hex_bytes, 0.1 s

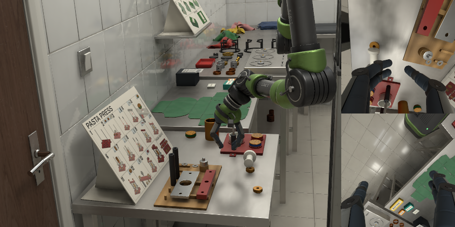R 547 412 2168, 0 100 0, -86 0 -51, 126, tips 0 -75 146, 12 74 147, -12 74 147. L 154 644 1540, -3 100 9, -100 -3 8, 26, tips 0 22 145, 12 -21 146, -12 -21 146. Base. Camera 1522, -2 32 95, 100 7 0

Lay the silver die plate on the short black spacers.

80080080080080080000080080080080080080080080080091E8BD8137C785E7F5CA5800800800800800800800800800800800800
